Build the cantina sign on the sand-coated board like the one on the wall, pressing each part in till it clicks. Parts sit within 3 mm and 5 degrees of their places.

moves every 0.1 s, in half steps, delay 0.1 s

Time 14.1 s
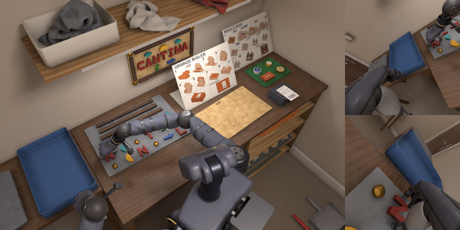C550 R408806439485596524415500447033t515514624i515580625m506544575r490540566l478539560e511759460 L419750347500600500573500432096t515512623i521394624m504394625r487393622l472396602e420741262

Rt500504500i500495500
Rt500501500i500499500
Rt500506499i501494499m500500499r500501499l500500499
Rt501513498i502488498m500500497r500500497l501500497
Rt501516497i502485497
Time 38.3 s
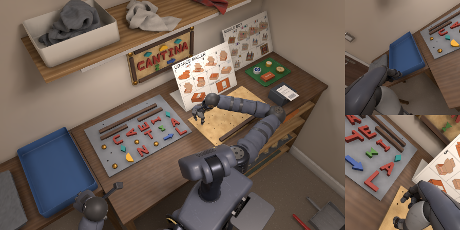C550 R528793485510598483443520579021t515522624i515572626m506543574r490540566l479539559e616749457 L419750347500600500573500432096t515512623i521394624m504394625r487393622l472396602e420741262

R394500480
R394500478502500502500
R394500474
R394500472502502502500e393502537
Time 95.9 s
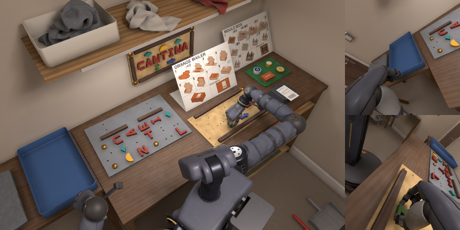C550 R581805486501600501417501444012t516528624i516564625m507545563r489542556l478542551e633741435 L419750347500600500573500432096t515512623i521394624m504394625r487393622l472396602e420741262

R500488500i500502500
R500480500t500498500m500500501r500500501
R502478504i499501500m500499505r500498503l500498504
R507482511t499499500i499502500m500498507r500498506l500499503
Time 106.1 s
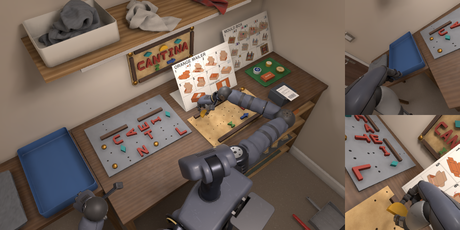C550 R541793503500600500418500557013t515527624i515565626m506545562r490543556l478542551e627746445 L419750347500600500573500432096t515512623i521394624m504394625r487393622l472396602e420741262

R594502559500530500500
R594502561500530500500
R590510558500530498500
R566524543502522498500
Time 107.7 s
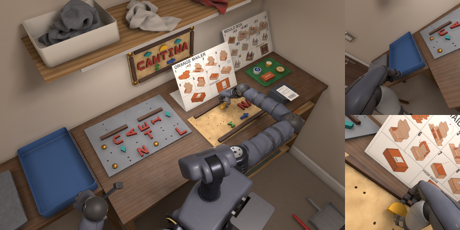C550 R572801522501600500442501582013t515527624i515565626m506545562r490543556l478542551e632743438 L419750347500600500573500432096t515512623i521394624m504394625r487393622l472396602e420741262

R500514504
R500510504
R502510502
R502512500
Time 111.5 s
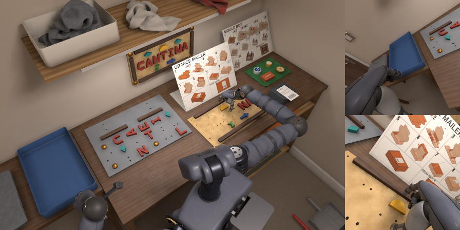C550 R573796516500600500442500582045t515508624i516594625m507544574r490540566l479539560e635742432 L419750347500600500573500432096t515512623i521394624m504394625r487393622l472396602e420741262

R401490463500502500500
R397496463e475514544
R398500461
R399500463
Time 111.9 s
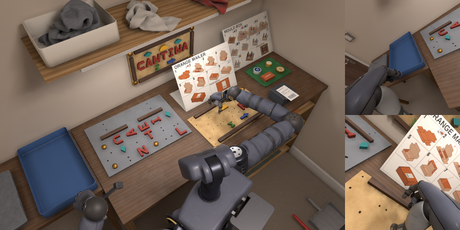C550 R553793508500600500443500582041t515508624i515586625m507544574r490540566l479539560e631743439 L419750347500600500573500432096t515512623i521394624m504394625r487393622l472396602e420741262

R400502461500502500500
R397500463
R397500463
R400500461
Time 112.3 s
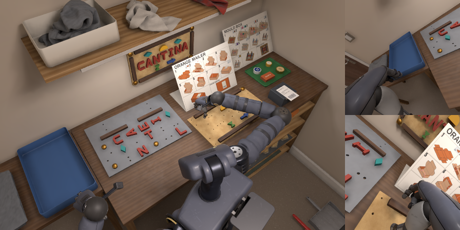C550 R531793500500600500444500583041t515508624i515586625m507544574r490540566l479539560e621746452 L419750348500600500573500432096t515512623i521394624m504394625r487393622l472396602e420741262

R400500461500502500500
R400500461
R397500463
R397500463
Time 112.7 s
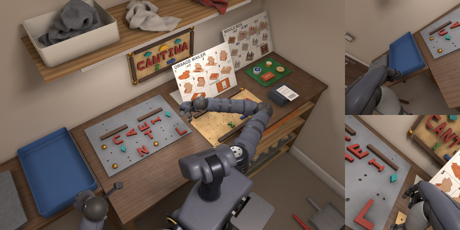C550 R510793492500600500445500583041t515508624i515586625m507544574r490540566l479539560e604752466 L419750347500600500573500432096t515512623i521394624m504394625r487393622l472396602e420741262

R400500461500502500500e389516542
R400500461
R399500463
R398502461
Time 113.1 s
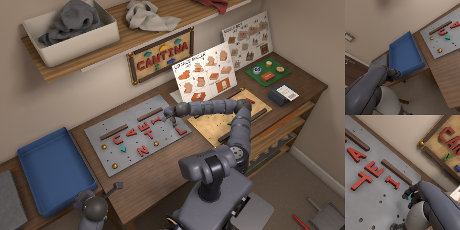C550 R488793484500600500446500584041t515508624i515586625m507544574r490540566l479539560e581757475 L419750347500600500573500432096t515512623i521394624m504394625r487393622l472396602e420742263

R400506461500502502500
R405512463
R431524472
R458532483
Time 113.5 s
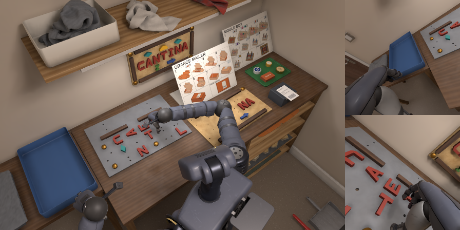C550 R466794476500600500446500584041t515508624i515586625m507544574r490540566l479539560e557760477 L419750347500600500573500432096t515512623i521394624m504394625r487393622l472396602e420741263

R483524494
hold
R500500500500500500500
hold
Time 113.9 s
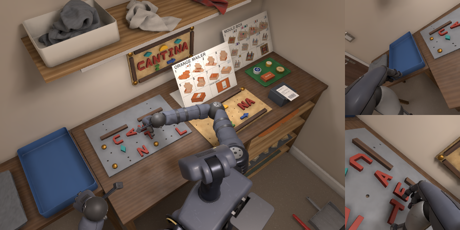C550 R460799473500600500446500584041t515508624i515586625m507544574r490540566l479539560e551762476 L419750348500600500573500432096t515512623i521394624m504394625r487393622l472396602e420741263

R500500500
R502508500
R504516498
R502524498e502504498
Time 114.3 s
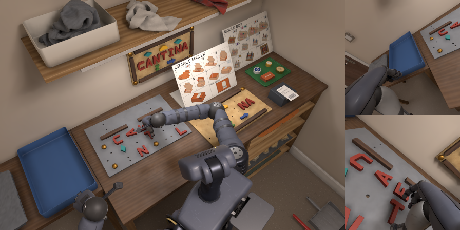C550 R460800473500600500446500584041t515508624i515586625m507544574r490540566l479539560e551762476 L419750347500600500573500432096t515512623i521394624m504394625r487393622l472396602e420741263

R500526500
R500522500
R500514500500502500500
R500506500
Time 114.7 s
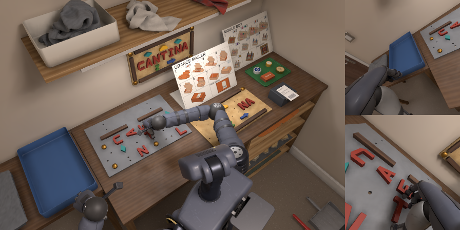C550 R460805473500600500446500584041t515508624i515586625m507544574r490540566l479539560e552764476 L419750347500600500573500432096t515512623i521394624m504394625r487393622l472396602e420741262

hold
hold
Rt500503500i500496500
Rt500504500i500495500
Ri500495500
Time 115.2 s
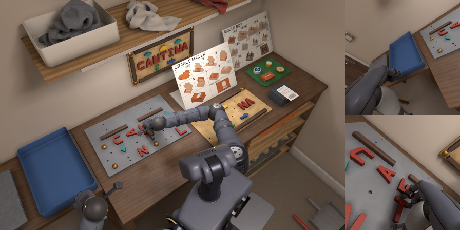C550 R460805473500600500447500585041t515508624i515585625m507544574r490540566l479539560e551764476 L419750347500600500573500432096t515512623i521394624m504394625r487393622l472396602e420741262

Rt500504500i500495500
Ri500495500
Rt500501500i500498500
Rt501507499i501493499m500500499r500500498l500500499
Rt501514498i501487498m500500497r500500497l500500497
Rt501516498i501485498l501500497
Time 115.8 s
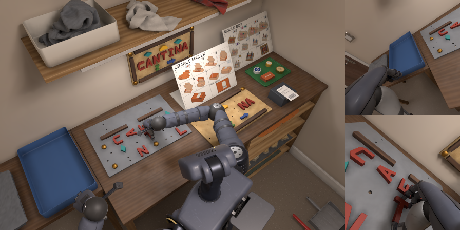C550 R460805473500600500447500585035t515512624i515579625m507544574r490540566l479539559e551764476 L419750347500600500573500432096t515512623i521394624m504394625r487393622l472396602e420741262

R500492500t501517498i502483498m500500497r500500497
R502480500t501517498m500500497r500500497l501501498
R506462501m500500497l501500498
R517450506m500500497r500500497l500500498
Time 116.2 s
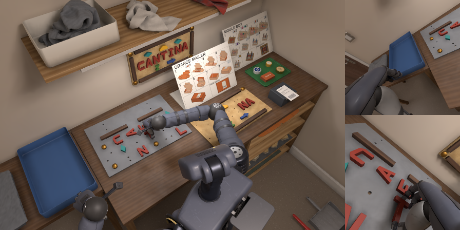C550 R460804473500600500447500585033t515513624i516578625m507544570r490540562l479540556e551763476 L419750348500600500573500432096t515512623i521394624m504394625r487393622l472396602e420741262

R551452516m500500497l500500498
R582460525500498500500m500500497r500501497l500500498
R601476531e608478502
R607492534m500500497r500501498l500501498
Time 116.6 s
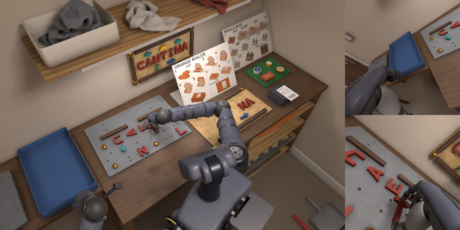C550 R470794476500600500447500585033t515513624i516578626m507544566r490540559l479540553e561759477 L419750347500600500573500432096t515512623i521394624m504394625r487393622l472396602e420741262

R607500534498498498500
R607500532
R607500532500498500500i501484497m500501499r500501499l500501499
R607500532
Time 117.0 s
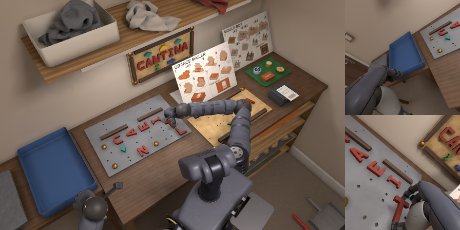C550 R494793483500600500446500584033t515513624i516578626m507544563r490541557l478541552e587756473 L419750348500600500573500432096t515512623i521394624m504394625r487393622l472396602e420741262

R607500534
R607500534r499501499
R607500534498498498500
R607500534
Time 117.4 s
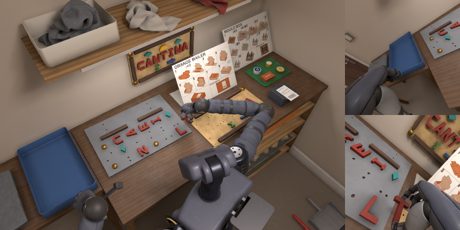C550 R517793490500600500445500584034t515512624i516578625m507545563r490542556l478542551e611751461 L419750348500600500573500432096t515512623i521394624m504394625r487393622l472396602e420741262

R607498534500498500500
R607500532e567478421
R607500532e554484426
R607500534
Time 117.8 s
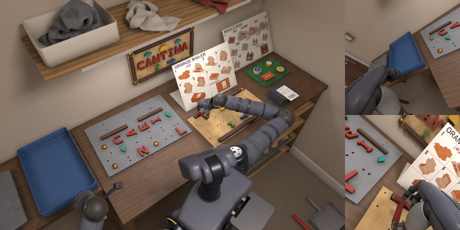C550 R540793497501600500444501583034t515512624i516578625m507545563r489542556l478542551e628744444 L419750347500600500573500432096t515512623i521394624m504394625r487393622l472396602e420741262

R607500534500498500500
R605500534
R605506534
R601512531
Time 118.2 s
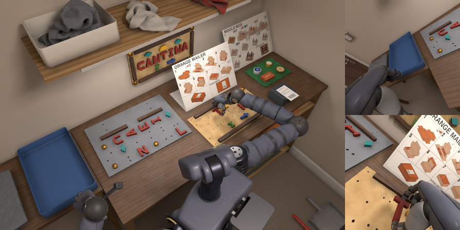C550 R563793505500600499443500582034t515512624i516578625m507545563r489542556l478542551e636741430 L419750347500600500573500432096t515512623i521394624m504394625r487393622l472396602e420741262

R578524523500498498500e511510477
R547532513
R519522506
R506508503
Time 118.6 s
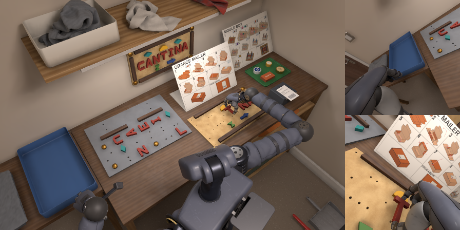C550 R580798510500600500442501582034t515512624i516578625m507545563r489542556l478542551e638742425 L419750347500600500573500432096t515512623i521394624m504394625r487393622l472396602e420741262

hold
hold
R498510496498502500500
R498520496498502502500
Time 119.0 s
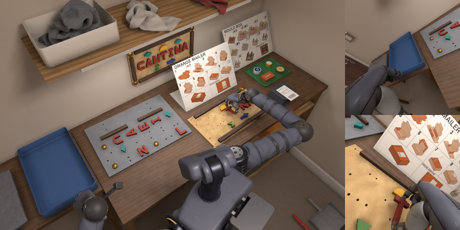C550 R581799510501600500442501582034t515512624i516578625m507545563r489542556l478542551e638742425 L419750347500600500573500432096t515512623i521394624m504394625r487393622l472396602e420741262

R500520498
R500516502
R500512504
R502512504
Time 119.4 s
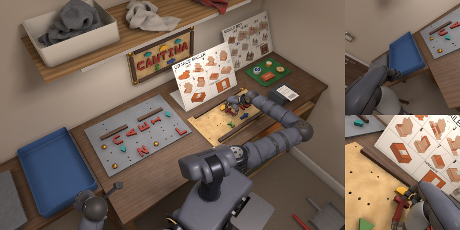C550 R581803510500600499443501582034t515512624i516578625m507545563r489542556l478542551e638742425 L419750347500600500573500432096t515512623i521394624m504394625r487393622l472396602e420741262

R502512502
R500512498
hold
hold
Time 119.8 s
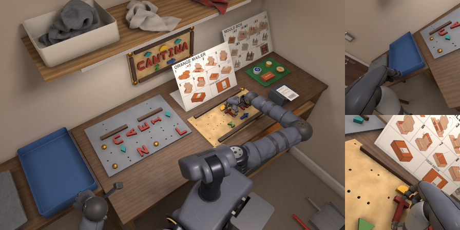C550 R581805510500600499443501582034t515512624i516578625m507545563r489542556l478542551e638742426 L419750347500600500573500432096t515512623i521394624m504394625r487393622l472396602e420741262

R500502500
Rt503518498r500501500
Rt502513499i501488499
R500500500t500505500i500496500r500500499
Rt500499500i500501500r500499500
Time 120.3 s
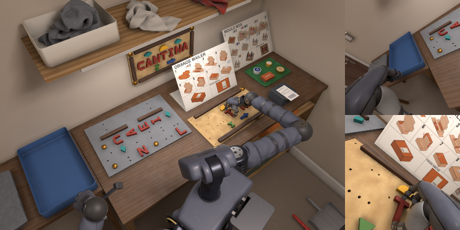C550 R581805510500600499443501582034t515512624i515579625m507545563r490543556l478542551e638742426 L419750347500600500573500432096t515512623i521394624m504394625r487393622l472396602e420741262

R500498500t500498500i500502500
R500496500t500497500i500503500
R500488500t500496500i500504500
R500482498t500497500i500504500m500500501
R505480492502500500500t500499500m500499505r500498503l500499501
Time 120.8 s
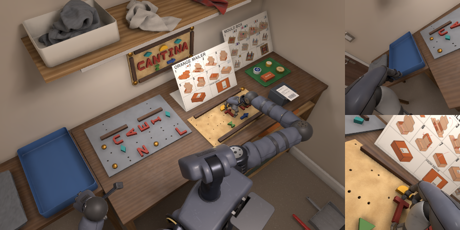C550 R581804510500600498443501582039t515509624i515582625m507545563r490542556l478542551e638742426 L419750348500600500573500432096t515512623i521394624m504394625r487393622l472396602e420741262

R512482485t500501500m500499506r500499506l501498505
R521490470m500500506r500499505l501499504
R528500461m500500506l501498504
R521508470m500500505r500500502l501498503
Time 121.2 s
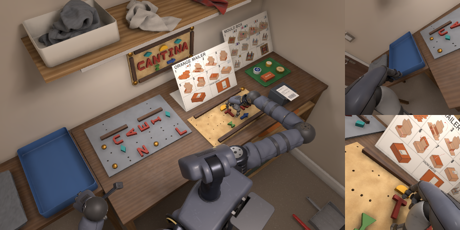C550 R583801506500600499443500582041t515508624i515585625m507544569r490540561l478540555e640741421 L419750348500600500573500432096t515512623i521394624m504394625r487393622l472396602e420741262

R510514485r500500502
R502520496m500500502r500500502l500500502
R500524500r500500502
R502532500r500500502
